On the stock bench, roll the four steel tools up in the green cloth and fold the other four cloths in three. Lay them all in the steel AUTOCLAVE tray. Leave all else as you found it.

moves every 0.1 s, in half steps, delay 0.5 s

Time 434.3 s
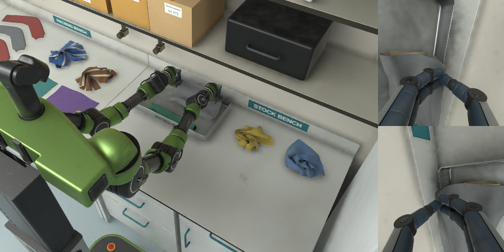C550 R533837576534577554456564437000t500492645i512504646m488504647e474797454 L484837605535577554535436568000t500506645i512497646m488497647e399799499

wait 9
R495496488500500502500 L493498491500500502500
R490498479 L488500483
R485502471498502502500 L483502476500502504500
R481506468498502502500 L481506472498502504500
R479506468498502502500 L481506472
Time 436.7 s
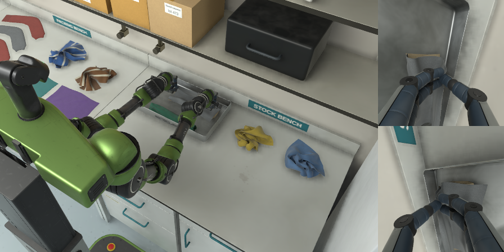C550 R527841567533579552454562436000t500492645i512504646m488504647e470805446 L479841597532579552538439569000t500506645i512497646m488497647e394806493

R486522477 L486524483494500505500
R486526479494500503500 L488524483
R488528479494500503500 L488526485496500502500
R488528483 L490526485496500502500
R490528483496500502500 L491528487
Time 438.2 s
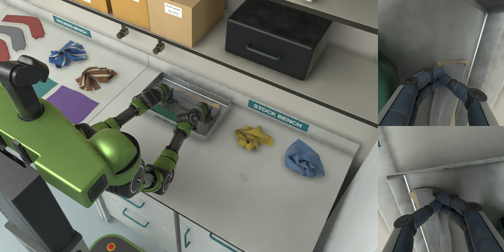C550 R521855557529584546450554432000t500492645i512504646m488504647e466811438 L473855589528584547541445573000t500506645i512497646m488497647e390810488

R500498500
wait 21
R498500496 L498500496
R495504494500502500500 L495502494500502500500
R493506491 L495506492
R493506491 L495506492498502498500
hold
hold
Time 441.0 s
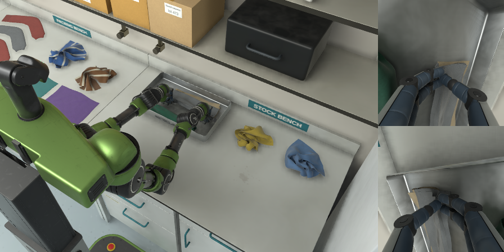C550 R521855557529584546450554432000t500492645i512504646m488504647e466810438 L473855589528584547541445573000t500506645i512497646m488497647e389810488

hold
hold
hold
R498496498498500500500 L498496498500500502500
R498494498496500500500t500516491i500489494m500487493 L498494496498498502500t500485491i500510494m500513492
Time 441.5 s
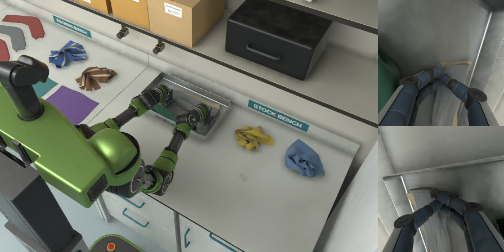C550 R520856556529584546450554433000t500492645i512504646m488504647e465811437 L472856588529584546542446573000t500506645i512497646m488497647e389811487

R498492498494500503500t500504497i500500498m500499497 L498490496496498502500t500497497i500499498m500501497
R500490498494500503500t500493500i500511500m500510499 L500490496496500502500t500509500i500489500m500489499
R500490496494500503500t500490501i500513501m500512500 L500490496496500504500t500512501i500486501m500487500
R498492496496500502500t500488502i500513501m500513501 L498492496496500504500t500513503i500486502m500486501
R498494496t500494501i500506501m500507501 L498494496496500502500t500507501i500493501m500493501
Ri500502500m500502500 Lt500502500i500498500m500498500
hold
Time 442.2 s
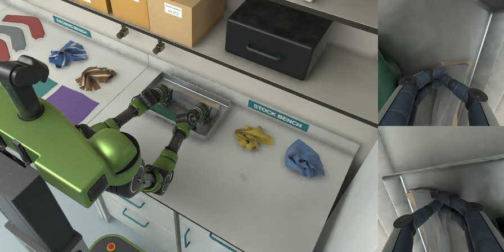C550 R520856556528585544449552432000t500492644i512505646m488506646e465811438 L472856588528585545541447574000t500506644i512496645m488495646e389811487

Lt500499500i500501500
hold
hold
hold
R499492492496500502500 L492490497496500502500
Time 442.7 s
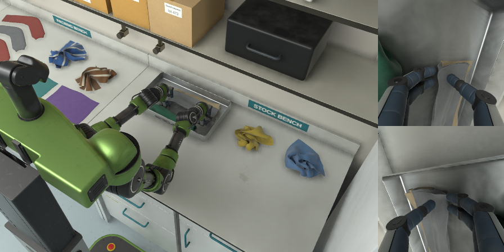C550 R520855556527586542449550431019t500482646i512517647m488518646e465810438 L472855587527586543543450575019t500519645i512482646m488482647e389810487

R498484484494500505500 L487482493494500505500
R498472480491498507500 L483472490490500505500
R496464478489498507500 L484464486489500507500
R494454481487498507500 L486456483487500507500
R492450485485498510500 L488450483485500510500
R493446487485500510500 L490446485485498510500
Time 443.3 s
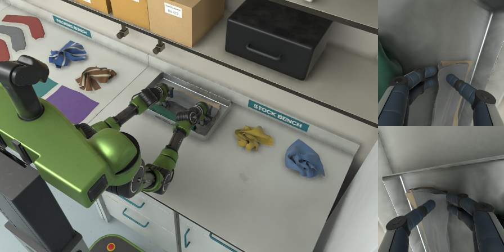C550 R520855556527587542448550430019t500482646i512517647m488517646e465810438 L472855587527587542543450575018t500518645i512483646m488483646e389810488

R493446489485500510500 L491446487485498510500
R495448490485500510500 L493448487485498510500
R495448492485498510500 L493450489485500510500
R497454494487498507500 L495454490487500507500
R497462494488498505500 L495462492489500507500
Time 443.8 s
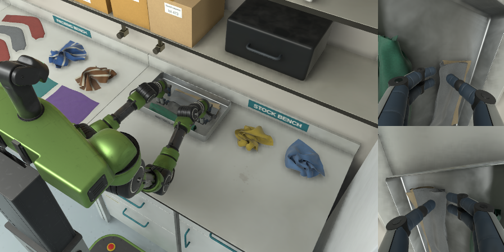C550 R519847552522591535447541426019t500482646i512517647m488517646e466810439 L469847584522591535545459579018t500518645i512483646m488483646e389810488

R498474496492500505500 L497474494
hold
L498494496498500500500
hold
hold
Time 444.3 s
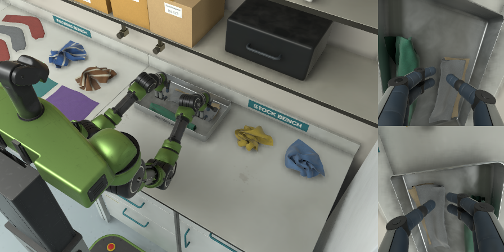C550 R518839550516595526445531422019t500482646i512517647m488517646e468807442 L467839583516595527546469583018t500518645i512483646m488483646e392808491

hold
B500498500
B500491500
B500481500
B500471500
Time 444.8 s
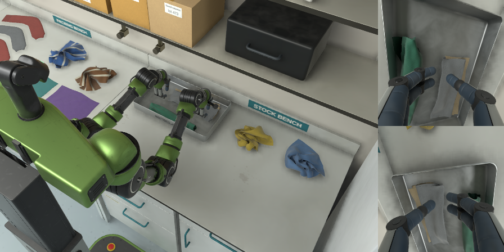C550 R518836550514596523444527421019t500482646i512517647m488517646e469806444 L467836582515596523547473584018t500518645i512483646m488483646e393807492

B500461500
B500453500
B500446500
B500440499
B500436499
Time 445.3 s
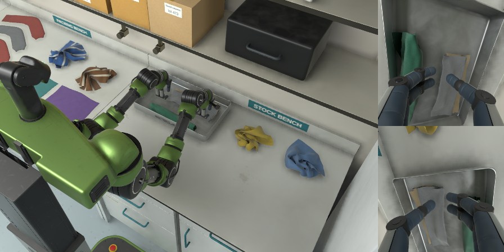C550 R522835547515596523444527421019t500482646i512517647m488517646e475806441 L472836579515596523547473584018t500518645i512483646m488483646e399807488

B500433500
B500432500
B500431500
B500433500
B500436500
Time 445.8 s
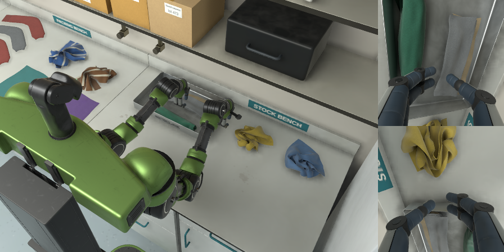C550 R545836532514596523444527422019t500482646i512517647m488517646e493806429 L494836564515596523547473584018t500518645i512483646m488483646e417807477

B500441499
B500447499
B500455500
B500463500
B500472500
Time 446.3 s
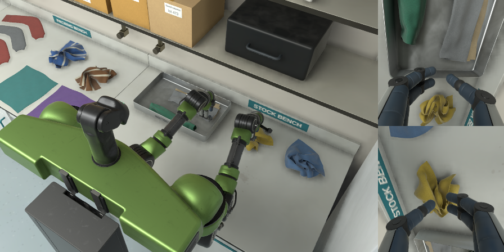C550 R575836513514596523444527422019t500482646i512517647m488517646e523806409 L525836545515596523547473584018t500518645i512483646m488483646e447807457

B500482500
B500492500
hold
hold
hold
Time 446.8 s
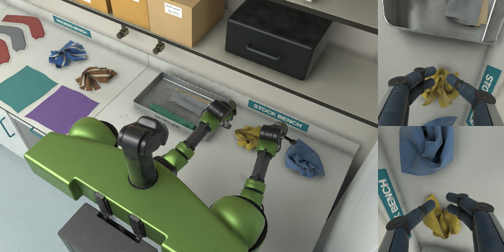C550 R596836499514596523444527422019t500482646i512517647m488517646e545806395 L546835531514596523547473584018t500518645i512483646m488483646e470807443

hold
hold
R508496495 L511498489t500504500i500496500m500497500
R514494495502502500500 L520498480498502502500m500496500
R520490496 L533500470498504502500
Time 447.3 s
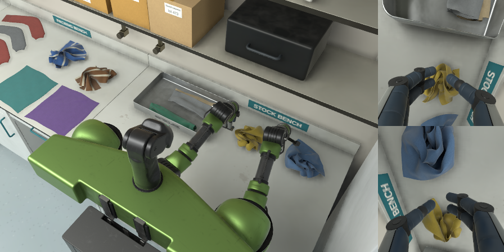C550 R598836498514596523444527422019t500482646i512517647m488517646e549806393 L548836530515596523547473584018t500518645i512483646m488483646e473807441

R526490495504504500500 L542500463496506504500
R531490493504504500500 L556500454496508504500
R537490492504506500500 L565500445496508504500
R543490492506506497500 L572504438495510507500
R545492491506506497500 L575508432495512507500
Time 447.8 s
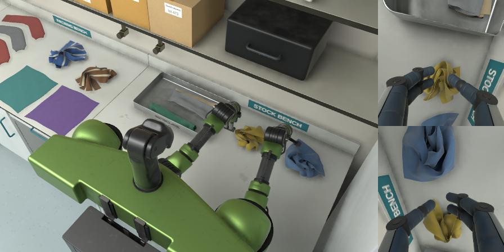C550 R600835498514596523444527422019t500482646i512517647m488517646e550806392 L551836528514596523548473584024t500521645i512480647m488480646e475806440

R543494492506506497500 L576510434493514509500
R541496492 L572514436493518509500
R540498494504504500500 L563518445493518507500
R536498494504504500500 L553520450495518507500
R530498495504504500500 L542520459494516505500
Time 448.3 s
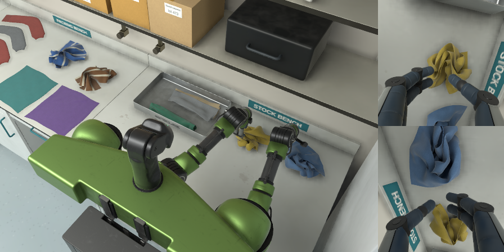C550 R607834497516595525441530425019t500482646i512517647m488517646e552805392 L562837519512597519553477582026t500522645i512479647m488479646e480804439

R524496496504504498500 L533516468496512504500
R514498497 L520510478
L509504487
L501500494500502500500
L498498498
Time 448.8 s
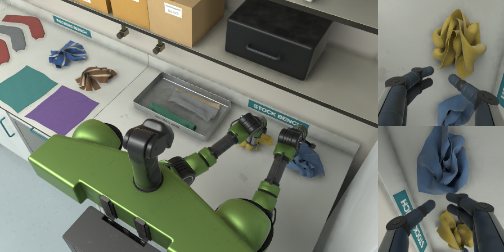C550 R615833496517595528439532427019t500482646i512517647m488517646e555804392 L575840508508599514563484576026t500522645i512479647m488479646e488800437

hold
hold
hold
hold
L496498500
R496498500
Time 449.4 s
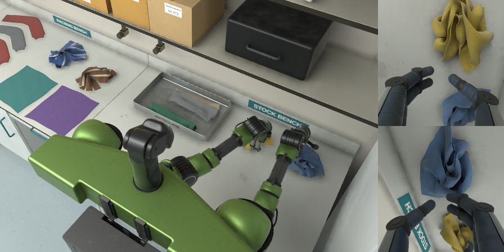C550 R618833495518594529438534429019t500482646i512517647m488517646e556804392 L578842504507599512567486573026t500522645i512479647m488479646e490798437

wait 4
L498506504498502500500t500505500i500495500m500495500
L499514510494502503500
L500528516492504505500
L500538520491504507500t500502500
L498548520489504507500i500499500
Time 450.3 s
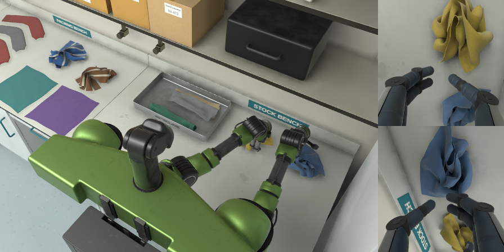C550 R618834496518594529438534429019t500482646i512517647m488517646e556804392 L578842505507599512567486573026t500522645i512479647m488479646e490798437

L496552519489504507500
L493552513489502507500
L491552509490502505500
L490544505492502505500
L492534503494500503500
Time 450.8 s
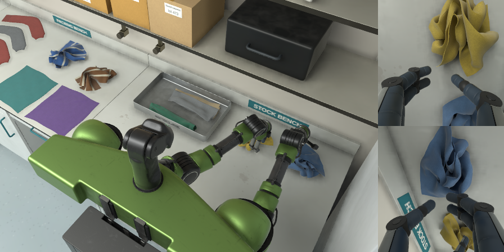C550 R618833496518594529438534429019t500482646i512517647m488517646e556804392 L579847507505600508568491572035t500527645i512475647m488474646e492795440

L494520499
hold
hold
L496500498
hold
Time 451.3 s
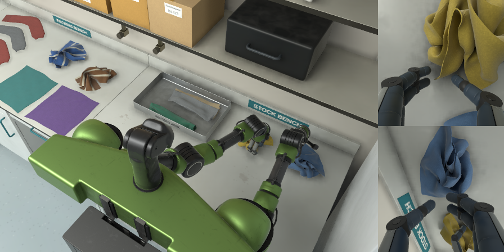C550 R618833496518594529438534429019t500482646i512517647m488517646e556804392 L578857510500600501570499571036t500527645i512474647m488474646e496788445

hold
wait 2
Lt500496500i500504500m500504500
Lt500495500i500505500m500505500
Lt500495500i500505500
Lt500495500i500505500m500505500
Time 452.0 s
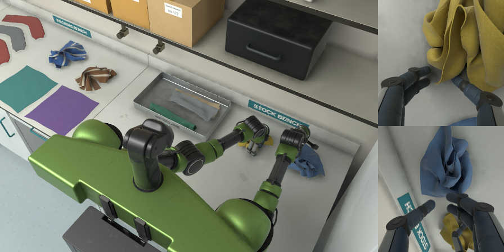C550 R618834496518594529438534429019t500482646i512517647m488517646e556804392 L577859510500600500570500572036t500527645i512474647m488474646e497786446

Lt500495500i500505500m500505500
Lt500495500i500505500m500505500
Lt500495500i500505500m500505500
L496500498t500495500i500505500m500505500
Lt500495500i500505500m500505500
L496502498t500495500i500505500m500505500
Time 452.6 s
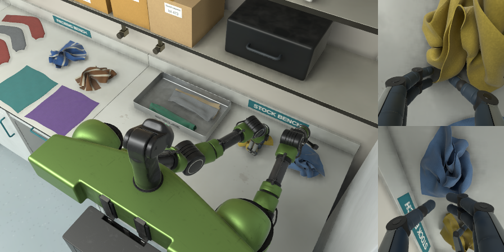C550 R618833496518594529438534429019t500482646i512517647m488517646e556804392 L577859510500600500570500572022t500520645i512481647m488481646e497786446

Lt500495500i500505500m500505500
L496502496t500495500i500505500m500505500
Lt500495500i500505500m500505500
Lt500495500i500505500m500505500
Lt500495500i500506500m500505500
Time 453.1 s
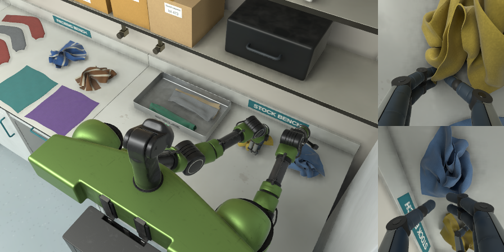C550 R618833496518594529438534429019t500482646i512517647m488517646e556804392 L577860510500600500570500572009t500513645i512487647m488487647e497786446

Lt500495500i500506500m500505500
Lt500495500i500506499m500506500
Lt500491496i500508496m500507497
Lt500482490i500515492m500513493
L496502496t500476486i500521489m500518490
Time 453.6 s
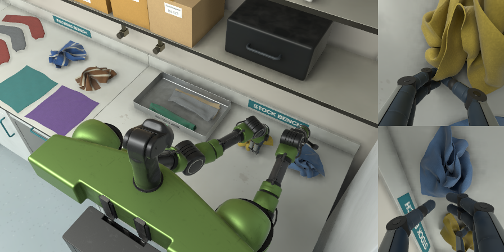C550 R618833496518594529438534429019t500482646i512517647m488517646e556804392 L577860510500600500570500572000t500507646i512494647m488494647e497786446

Li500520490
hold
Lm500515492
L498500498
hold
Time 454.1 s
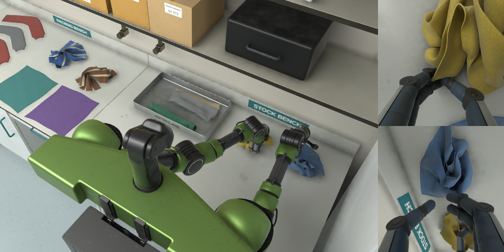C550 R618834496518594529438534429019t500482646i512517647m488517646e556804392 L577860510500600500570500572000t500504646i512495647m488498646e497786446

hold
hold
hold
hold
hold
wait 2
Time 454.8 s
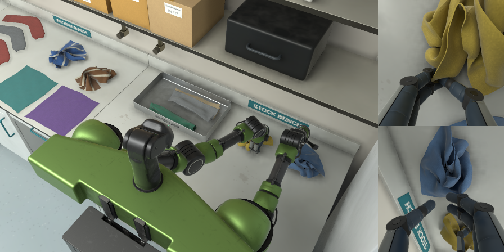C550 R618833496518594529439534429019t500482646i512517647m488517646e556804392 L577860510500600500570500572000t500503645i512496647m488499646e497786446

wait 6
R494498501t500492500i500508500m500508500 L496490496502500498500
R492500505t500489500i500511500m500511500 L493478495
R487502507500498500500 L491464489506498495500
R485502510 L486454485506496495500
R481502510 L478454482508494495500
R481504512502496498500 L472454481508492495500
R479504514 L466458479506492495500
R480506516500496498500 L462460480506490495500
R480506516 L458466478506490495500
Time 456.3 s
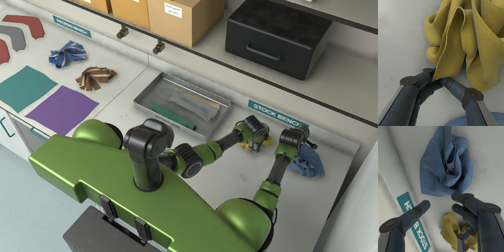C550 R617834497518594529439533428038t500472646i512527647m488527646e556804392 L577856509501600501569498572000t500503645i512496647m488499646e495789445

R480506516 L456470478506490495500
R479506514500498500500 L454476479504490496500
R479504514500496500500 L452480479504492498500
R479506514 L448484479502490498500t500480488
R479506514500496498500 L446486481502490498500
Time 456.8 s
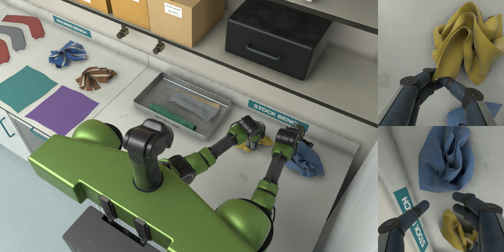C550 R613835500518594529441534427040t500471646i512528647m488528646e555803394 L571848505505600507565492576000t500503645i512496647m488499646e486801437

R479504514 L446488483502490498500
R479504514 L446490485502492498500
R479504514500498500500 L446492485502492498500
R481504512500498500500 L446494485502492498500
R485502510 L450496487
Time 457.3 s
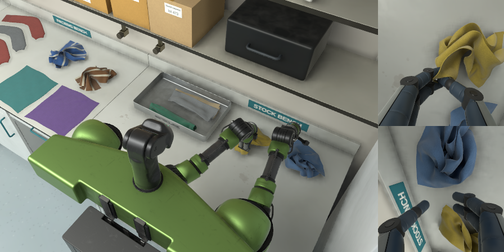C550 R610837503518594529442534426040t500471646i512528647m488528646e554803395 L562844502507599509560488579000t500502645i512496647m488499646e480807433

R489502507500498498500 L459498490502494500500
L473498493
R494500501
hold
hold
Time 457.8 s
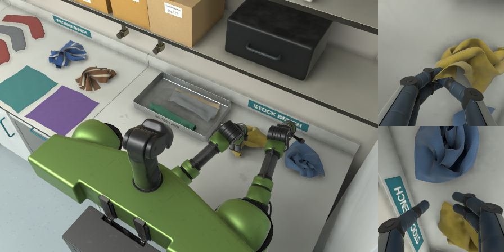C550 R606838506518594529443534425040t500471646i512528647m488528646e553802397 L552842499508599511555486583000t500502645i512496647m488499646e472812428

hold
hold
hold
hold
L500500498
hold
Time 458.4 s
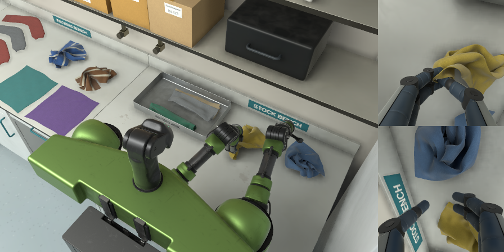C550 R605838507518594529444534425040t500471646i512528647m488528646e552802397 L548842498508599512553486584000t500502645i512496647m488499646e468814426

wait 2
R496498496500500502500 L489498491500498500500
R489498493498500502500 L478498484
R485500489496500502500 L465500475498496500500
R481498488496500502500 L457500470498494500500
R476498486494500503500 L450500467498492500500
R474500485494500505500 L448500463498492500500
R472500483494500505500 L448500463498492500500
R472502481492500505500 L448500461498494500500
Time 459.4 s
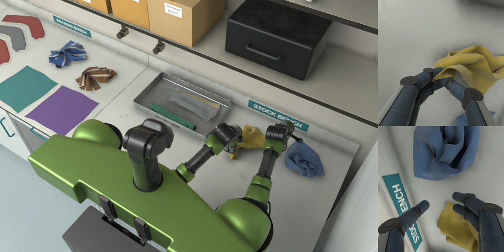C550 R604838506518594529444534424040t500471646i512528647m488528646e552802397 L546842497508599512552486584000t500502645i512496647m488499646e468815425

R472500481 L448500463498494500500
R472502481492500505500 L448500463498492502500
R472500481492500505500 L448500463496492502500
R472500483492500505500 L448500461496492502500
R474500483 L448500463498492500500
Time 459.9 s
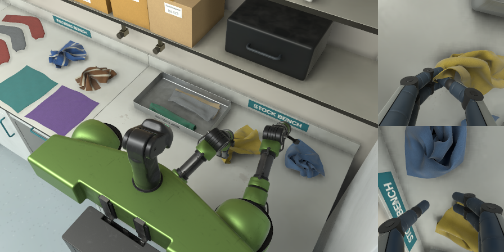C550 R600839504515595525443530423040t500471646i512528647m488528646e550803396 L537843491507599511548487587000t500502645i512496647m488499646e461818420

R476500486494500503500 L450502463498494500500
R480500486 L457500468498494500500
R483500490496500502500 L463500474
R489500491 L476498482
L487500489
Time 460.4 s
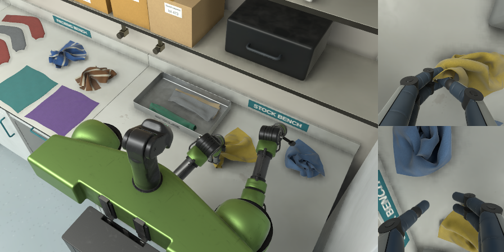C550 R594839500512597521442524422040t500471646i512528647m488528646e549805395 L527843483506599509544489589000t500502645i512496647m488499646e453821414

hold
hold
hold
R491502493496498502500
R482506486494498503500 L500498498500498500500
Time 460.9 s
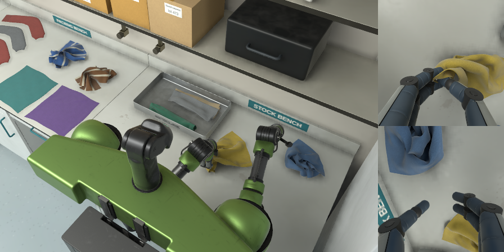C550 R591839498511598518442521421040t500471646i512528647m488528646e547806394 L519843478506599509541490591000t500502645i512496647m488499646e446823408

R472510479490498505500
R465514473489498507500
R459516468489496507500
R454518464487496507500
R454520464487496507500
R456518466487498507500
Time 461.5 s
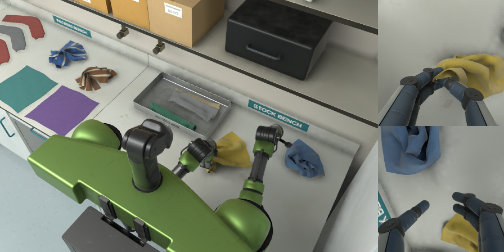C550 R589840497510598516442519421040t500471646i512528647m488528646e547806394 L519843478506599509541490591000t500502645i512496647m488499646e446823408

R463516470489498507500
R469512475489498507500
R480508484
hold
hold
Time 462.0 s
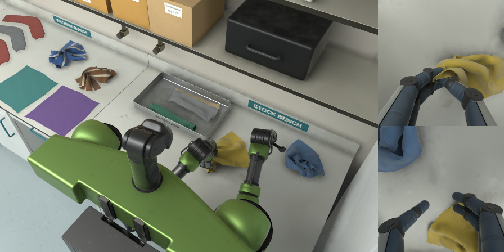C550 R581844491505600508443510418040t500471646i512528647m488528646e544808391 L519843478506599508540490591000t500502645i512496647m488499646e446823408

hold
hold
R492502501t500502500i500498500m500499500
R482506504t500509498i500493499m500494499
R471512507t500503500i500498500m500498500
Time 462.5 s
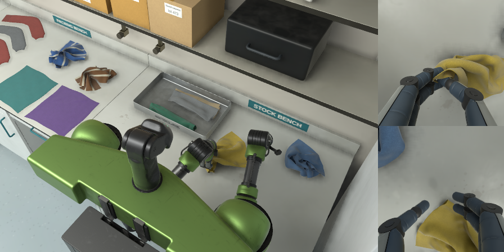C550 R576846487501600503444503417040t500471646i512528647m488528646e543809390 L519843478506599509540490591000t500502645i512496647m488499646e446823408

R461518512498500500500t500510497i500492498m500492498
R455528515t500498501i500501501m500500501
R455536515496500502500
R467544509i500503501
R480548504m500501500
R492544501
R496536498
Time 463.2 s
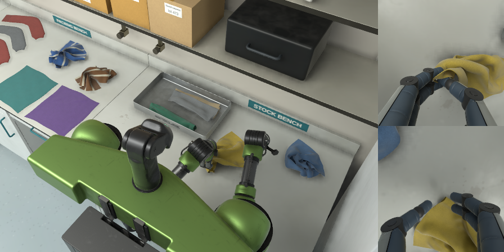C550 R573848488501600502444502417030t500477645i512524646m488524646e542809390 L519843478506599509540490591000t500502645i512496647m488499646e446823408

hold
R500510496
R500502498
hold
hold
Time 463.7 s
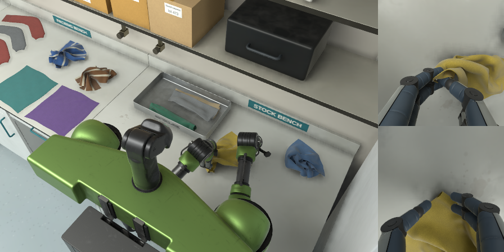C550 R567856491500600500444500417033t500474646i512525647m488525647e540809391 L519843478506599508540490591000t500502645i512496647m488499646e446823408

hold
hold
hold
hold
R502498498
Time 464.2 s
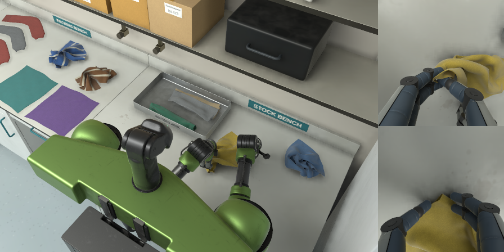C550 R567859491500600500444500417033t500474646i512525647m488525646e539809391 L519843478506599509540490591000t500502645i512496647m488499646e446823408

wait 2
R500500498
hold
R498502498
hold
R500502496
R500502496
hold
R500502498
Rm500501501
hold
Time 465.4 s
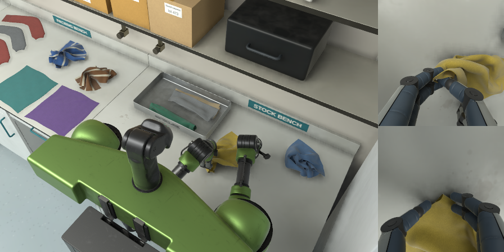C550 R567860491500600500444500417033t500474646i512525647m488524646e540809391 L519843478506599509540490591000t500502645i512496647m488499646e446823408

hold
Rt500505500i500495500m500496501
Rm500495500
Rt500506500i500495500
Rt500506500i500495500m500495500
Rt500506500i500495500m500496500
Rt500506500i500495500m500496501
Rt500506500i500495500m500496501
Rt500506500i500495500m500496501
Rt500506500i500494500m500495500
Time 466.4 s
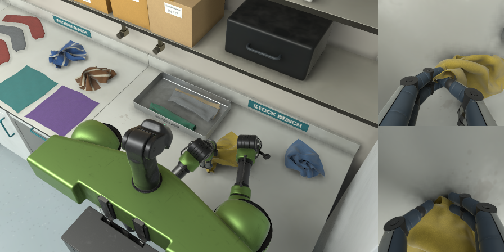C550 R567859491500600500444500417025t500479646i512520647m488521646e540809391 L519843478506599509540490591000t500502645i512496647m488499646e446823408

Rt500506500i500494500m500495500
Rt500506500i500494500m500495500
Rt500506499i500494499m500495500
Rt500507499i500494499m500495500
Rt500502499i500493499m500494500
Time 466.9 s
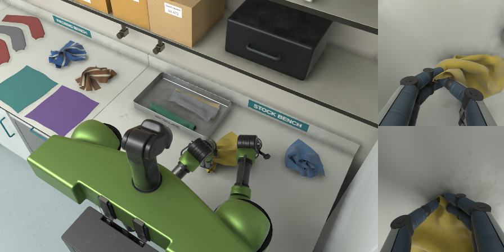C550 R567859491500600500444500417008t500489646i512513647m488514647e540809391 L519843478506599509540490591000t500502645i512496647m488499646e446823408

Rm500499499
Rt500505498i500496498m500497499
Rt500514494i500492496m500492497
R500502498t500521490i500486493m500486494
Rt500525486i500481491m500481492
hold
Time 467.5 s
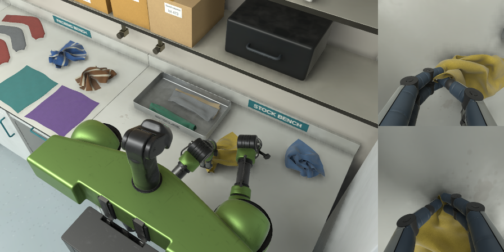C550 R567859491500600501444501417000t500493647i512508648m488510647e540809391 L519843478506599509540490591000t500502645i512496647m488499646e446823408

Rm500482492
hold
hold
hold
R500504496
hold
R500502496
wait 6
R500504498
hold
hold
hold
R503492494 L502492502500502500500
R507480489502500498500 L504484504
R510464483 L507472507502504500500
R514448478504500496500 L509464507
R515436474506500495500 L509456509502504500500
R517432470506500495500 L511452511502504500500
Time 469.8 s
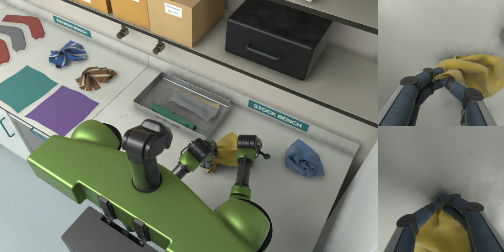C550 R567859491500600501444501417000t500493647i512507648m488510647e540809391 L519843478506599509540490591000t500502645i512496647m488499646e446823408

R517430466506502497500 L511446513502504500500
R516430464506502497500 L510446515502504500500
R514432462 L510442515502504500500
R512434459504500496500 L509444513
R510432457504500496500 L509442511502504500500
